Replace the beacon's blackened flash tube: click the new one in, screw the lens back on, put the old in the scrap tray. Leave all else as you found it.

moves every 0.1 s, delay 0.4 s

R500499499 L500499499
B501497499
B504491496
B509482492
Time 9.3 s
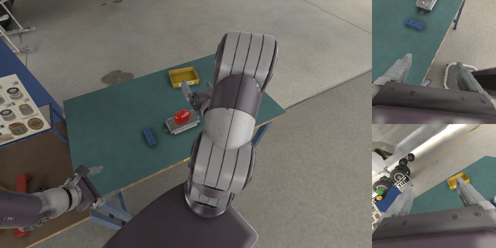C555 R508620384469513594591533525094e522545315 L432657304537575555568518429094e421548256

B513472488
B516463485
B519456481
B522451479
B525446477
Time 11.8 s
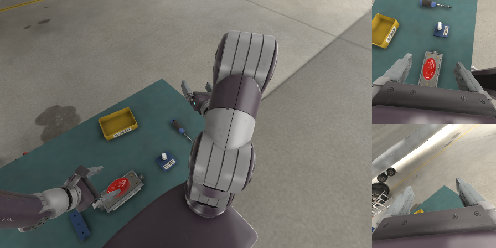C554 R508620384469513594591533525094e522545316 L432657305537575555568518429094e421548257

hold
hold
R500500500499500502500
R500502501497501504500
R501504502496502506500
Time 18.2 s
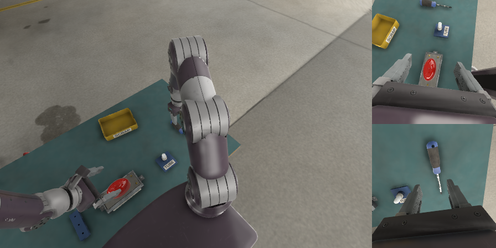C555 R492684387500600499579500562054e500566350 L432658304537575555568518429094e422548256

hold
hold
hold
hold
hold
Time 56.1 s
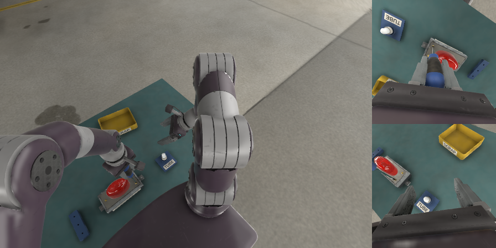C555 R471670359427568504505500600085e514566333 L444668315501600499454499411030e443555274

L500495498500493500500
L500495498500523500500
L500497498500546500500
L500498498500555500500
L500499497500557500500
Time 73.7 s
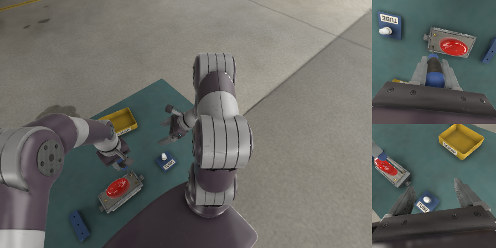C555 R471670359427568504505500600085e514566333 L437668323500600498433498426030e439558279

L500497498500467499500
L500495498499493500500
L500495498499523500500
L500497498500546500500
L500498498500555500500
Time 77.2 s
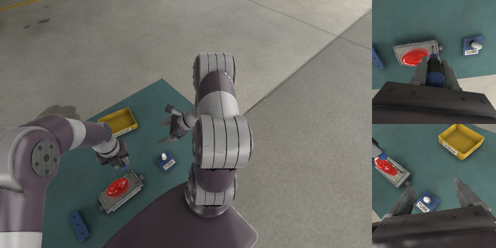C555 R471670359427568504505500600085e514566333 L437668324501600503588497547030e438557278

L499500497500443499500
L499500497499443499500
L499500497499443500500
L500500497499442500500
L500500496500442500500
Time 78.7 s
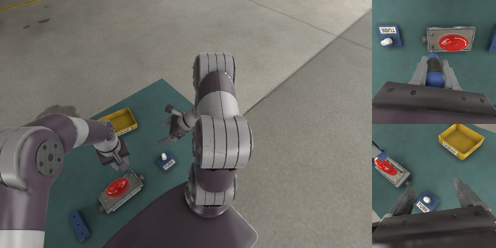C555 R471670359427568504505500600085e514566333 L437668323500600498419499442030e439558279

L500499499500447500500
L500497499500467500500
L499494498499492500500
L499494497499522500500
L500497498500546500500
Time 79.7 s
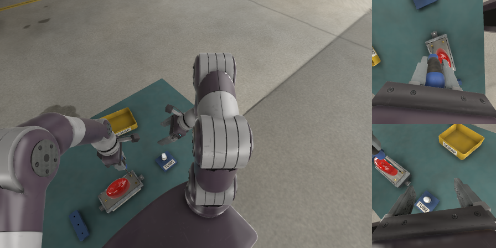C555 R471670359427568504505500600085e514566333 L437667323502600498507498400030e439557278

L498498498500557500500
L498499498500557501500
L499499499500557501500
L499499499500557500500
L499499499500557500500
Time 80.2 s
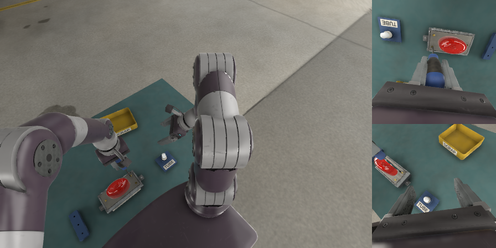C555 R471670359427568504505500600085e514566333 L437667322500600497415498448030e439557278

L499499499500557500500
L499499500500557500500
L499499501500557501500
L500499500500557501500
L501499500500557500500
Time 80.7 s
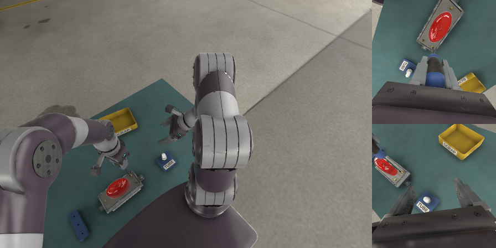C555 R471670359427568504505500600085e514566333 L436667323497600499414498551030e440557278

L501499500500557500500
L500499499500557500500
L501499499500557500500
L501499499500557500500
L501499499500553500500
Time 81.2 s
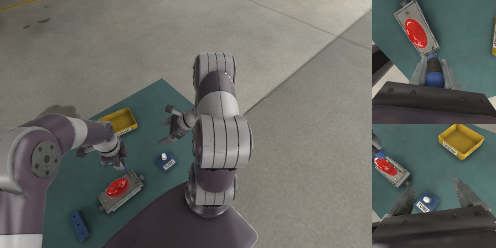C555 R471670359427568504505500600085e514566333 L436667324498600502506498600030e439556277

L501499498501533500500
L500499498
L500499498500502500500
hold
hold
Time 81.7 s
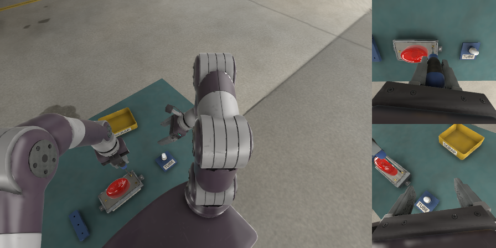C555 R471670359427568504505500600085e514566333 L437667324501600503590498543030e439556278

L500502499
L500505499
L500504498
hold
hold
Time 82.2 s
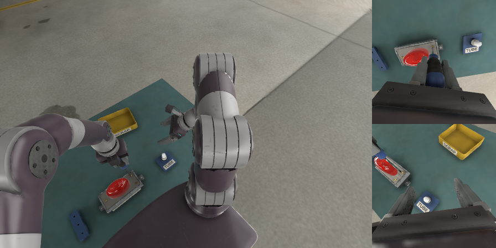C555 R471670359427568504505500600085e514566333 L437667324501600503594498534030e439556278

hold
L499501498500476500500
L498501498500452500500
L498501497500443500500
L499501497500442500500
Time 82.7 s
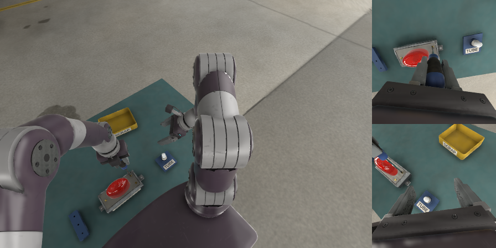C555 R471670359427568504505500600085e514566333 L437668324501600503594498534030e439557278

L499501497500443500500
L499501497500442500500
L499501497500442500500
L499501496500443500500
L500501496500442500500
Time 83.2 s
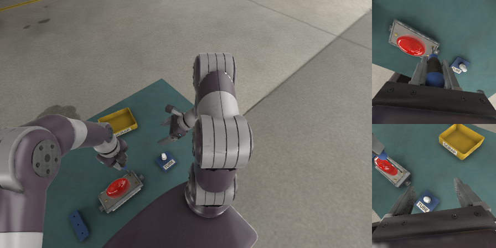C555 R471670359427568504505500600085e514566333 L436668324499600504542497591030e439557278

L500501497500442500500
L500501497500443500500
L500501497500442499500
L500501497500442499500
L501501497500442500500
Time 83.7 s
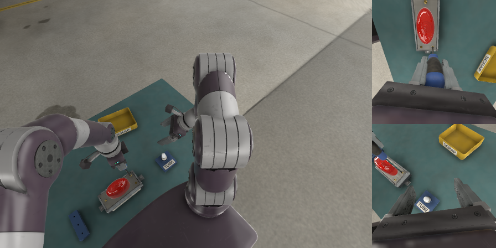C555 R471670359427568504505500600085e514566333 L436668323496600501439497579030e440557278

L501501498500442500500
L501501498500442500500
L501501498500442500500
L501501498500442500500
L500501499500442499500
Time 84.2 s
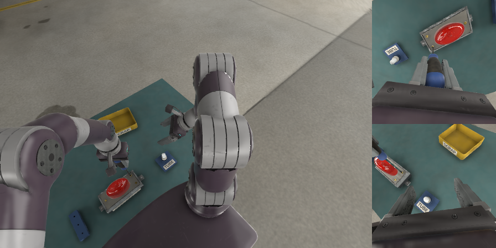C555 R471670359427568504505500600085e514566333 L437668323498600498402498483030e440558279

L500501499500443499500
L501501499500443500500
L501500499500446500500
L500498499500466500500
L500495498500492500500
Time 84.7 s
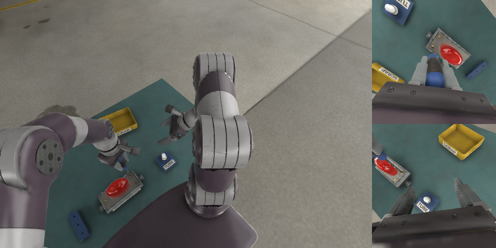C555 R471670359427568504505500600085e514566333 L437668323502600497470498405030e439558279

L500494497500522500500
L500497497500545500500
L500499497499555500500
L499499498499557500500
L499499498500557500500
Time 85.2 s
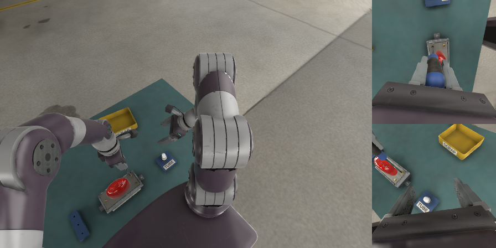C555 R471670359427568504505500600085e514566333 L438667323503600499539498408030e439558278

L499499497500557500500
L498499497500557500500
L498499498500557500500
L499499499500557500500
L499499499500557501500
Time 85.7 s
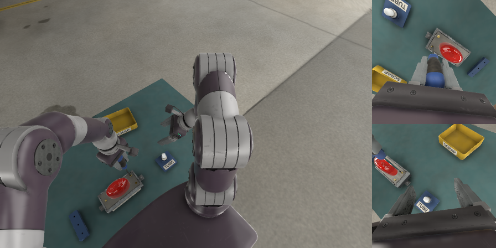C555 R471670359427568504505500600085e514566333 L437667323501600496445497417030e439558279

L498498499500557501500
L499499499500557500500
L499499499500556500500
L499499500500556500500
L499499500500557500500
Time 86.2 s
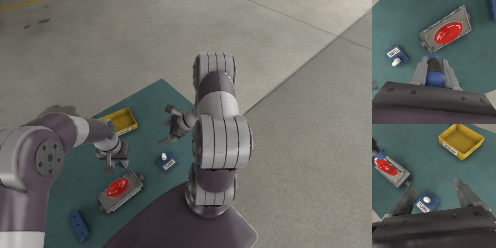C555 R471670359427568504505500600085e514566333 L436667323497600498401497511030e440557278

L500499500500557501500
L500499500500557501500
L501499500500557500500
L501499499500557500500
L501499499500557500500
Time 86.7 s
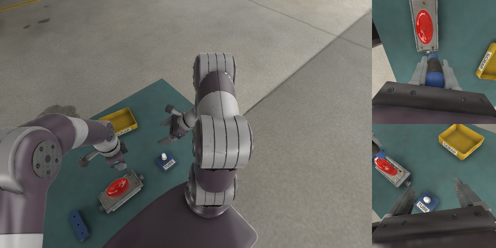C555 R471670359427568504505500600085e514566333 L436667323497600501463498593030e440556278

L501499499500557500500
L501499499500553500500
L501502499500533500500
L500505498500512500500
hold
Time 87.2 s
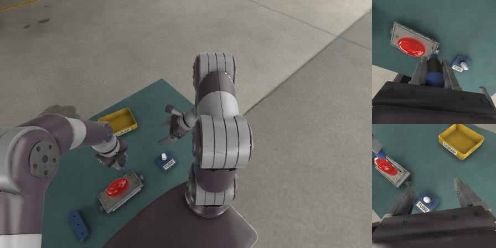C555 R471670359427568504505500600085e514566333 L436667324500600504565498576030e439556277

hold
L499501498501475500500
L499501498500451500500
L499501497500443500500
L498501497500442500500
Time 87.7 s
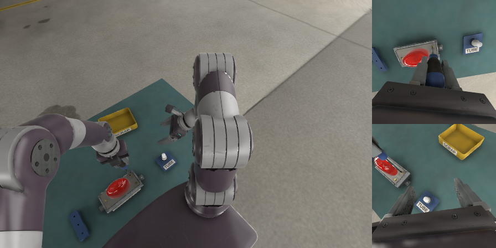C555 R471670359427568504505500600085e514566333 L437668324501600503594498533030e439557278

L498501497500442499500
L499500497500442500500
L500500497500442500500
L500500496500442500500
L500500496500442500500
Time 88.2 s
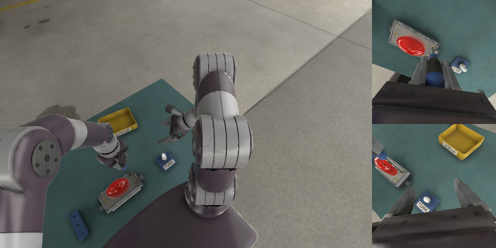C555 R471670359427568504505500600085e514566333 L436668324499600504542497591030e439557278

L500500497500443499500
L500500497500443499500
L500500497500443499500
L501500497500443500500
L501500498500442500500
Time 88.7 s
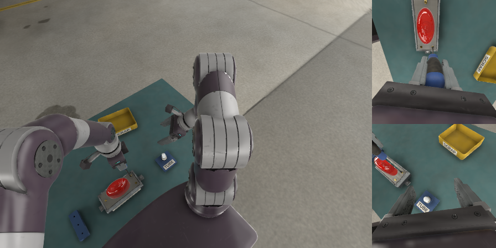C555 R471670359427568504505500600085e514566333 L436668323496600501439497579030e440557278

L501500498500442499500
L501500498500443499500
L501500499500443500500
L501500499500443500500
L500500499500443499500
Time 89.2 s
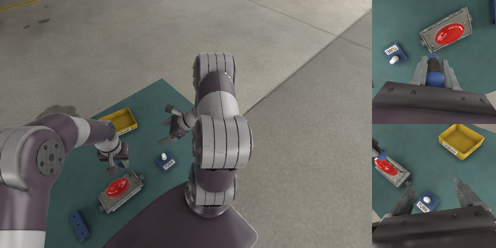C555 R471670359427568504505500600085e514566333 L437668323498600498402497482030e440558279

L500500499500443499500
L501500499500443500500
L501500499500447500500
L500497499500467500500
L500495498500492500500
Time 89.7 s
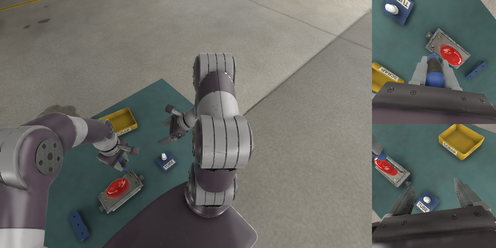C555 R471670359427568504505500600085e514566333 L437668323502600497471498404030e438558279

L500495497500522500500
L500497497500546500500
L499498498499556500500
L499499498499557500500
L499499498500557500500
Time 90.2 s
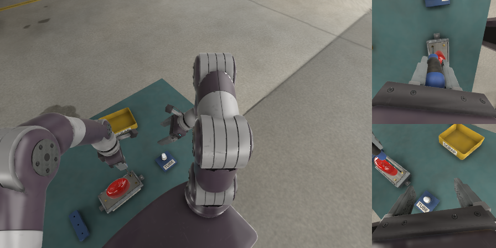C555 R471670359427568504505500600085e514566333 L438667323503600499540498408030e439557278

L499499497500557500500
L499499497500557500500
L498499498500557500500
L498499499500557501500
L499499499500557501500
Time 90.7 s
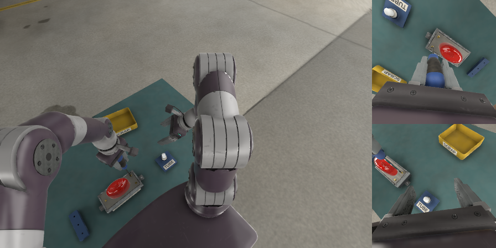C555 R471670359427568504505500600085e514566333 L437667323501600496445498417030e439557278

L499499499500557500500
L499499499500556500500
L498498499500557500500
L499499500500557500500
L500499500500557501500
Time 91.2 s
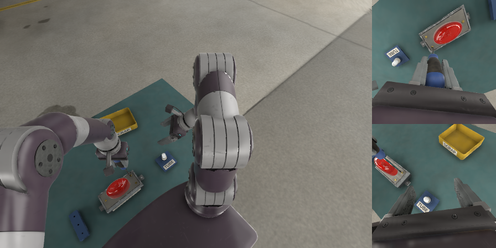C555 R471670359427568504505500600085e514566333 L436667323497600498401497511030e440557278

L500499500500557501500
L500499500500557500500
L500499499500557500500
L501499499500557500500
L501499500500557500500
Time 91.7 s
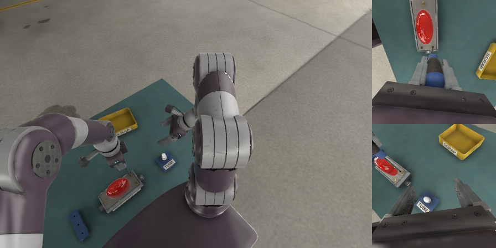C555 R471670359427568504505500600085e514566333 L436667323496600501463497593030e440556277

L501499500500557500500
L501499499500553500500
L501502498501533500500
L500504498501512500500
L500503498
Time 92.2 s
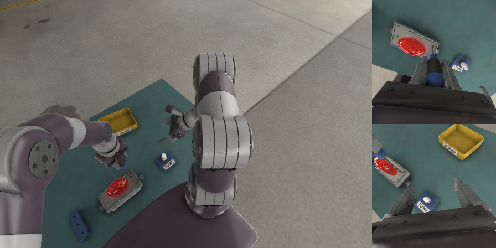C555 R471670359427568504505500600085e514566333 L436667324500600503565498576030e439556277

hold
hold
L499500498500477500500
L499500498500454500500
L499500498500446500500
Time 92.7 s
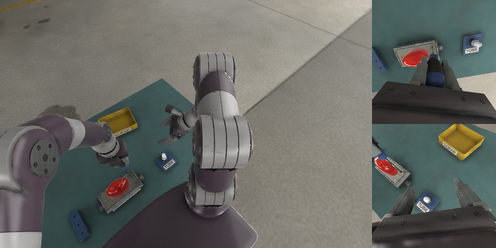C555 R471670359427568504505500600085e514566333 L437668324502600504594497534030e439557278

L499500497500446500500
L499500497500446499500
L499500497500446499500
L499500497500446500500
L500500497500446500500
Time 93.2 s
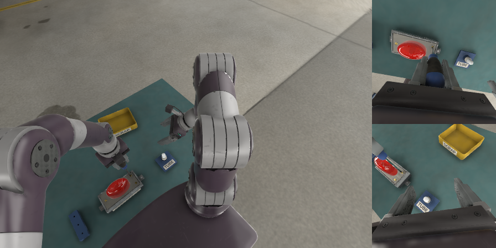C555 R471670359427568504505500600085e514566333 L436668324499600504563497578030e439557278

L499500497500446500500
L499500497500446499500
L499500496500446499500
L500500497500446500500
L501500497499446500500
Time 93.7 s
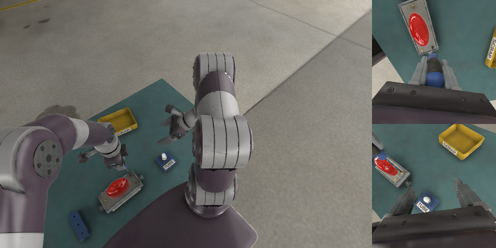C555 R471670359427568504505500600085e514566333 L436668323496600502465497594030e440557278

L501500497499446500500
L501500497500446500500
L501500497500446500500
L501500498500446499500
L501500499499446499500
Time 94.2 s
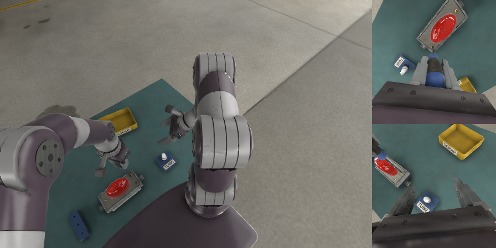C555 R471670359427568504505500600085e514566333 L436668323497600498402497519030e440558279

L501500499499446500500
L501500499500446500500
L501500499500447500500
L501500499500450499500
L500497499500469499500
